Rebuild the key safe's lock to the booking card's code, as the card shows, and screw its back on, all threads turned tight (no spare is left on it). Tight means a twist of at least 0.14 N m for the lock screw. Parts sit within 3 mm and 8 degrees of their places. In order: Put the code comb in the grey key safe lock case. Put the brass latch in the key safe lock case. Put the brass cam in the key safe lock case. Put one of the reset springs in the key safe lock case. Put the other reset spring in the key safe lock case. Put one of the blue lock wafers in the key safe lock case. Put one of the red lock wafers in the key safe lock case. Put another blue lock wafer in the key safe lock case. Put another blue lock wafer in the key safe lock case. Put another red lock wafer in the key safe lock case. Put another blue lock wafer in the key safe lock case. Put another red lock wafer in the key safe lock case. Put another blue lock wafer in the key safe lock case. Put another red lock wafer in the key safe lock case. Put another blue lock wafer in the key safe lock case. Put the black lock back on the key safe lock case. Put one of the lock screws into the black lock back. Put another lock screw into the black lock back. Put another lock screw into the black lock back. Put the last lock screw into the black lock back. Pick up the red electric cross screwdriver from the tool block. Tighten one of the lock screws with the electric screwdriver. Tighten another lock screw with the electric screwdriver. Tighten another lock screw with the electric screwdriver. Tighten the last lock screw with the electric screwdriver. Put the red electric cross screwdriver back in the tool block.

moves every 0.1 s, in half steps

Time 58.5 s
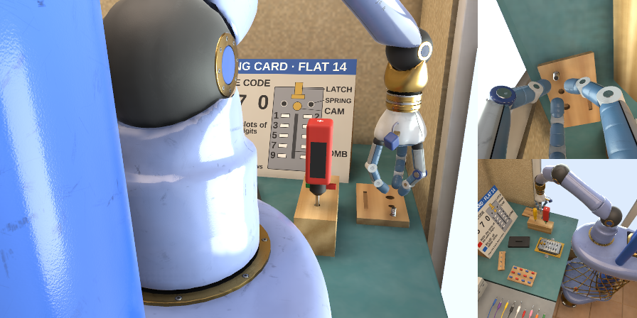C521 R569590441499600499447500585020t500482646i516509647m485509646e513477409

R504538500
R502524501
hold
hold
R498500499
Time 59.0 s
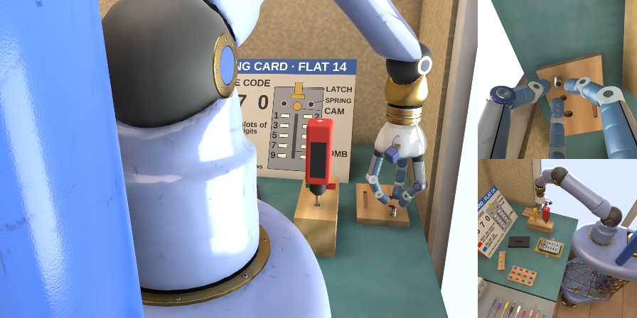C521 R570594441500600500447500585020t500482646i516509647m485509646e515480410

hold
R500502500
R500510500
R500518500
R500522500500502500500
R500520500
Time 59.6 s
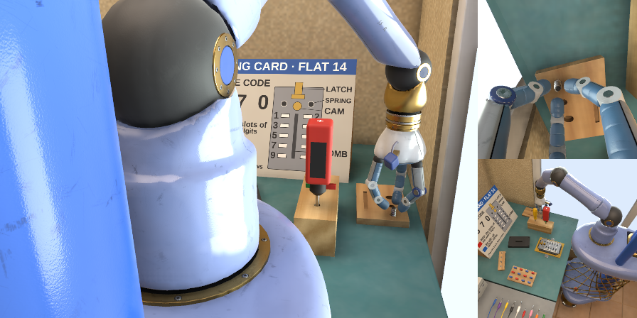C521 R570597441500600500447500585020t500482646i516509647m485509646e516482410

R500514500
R500510500
hold
hold
Rt500502500i497498500m502499500
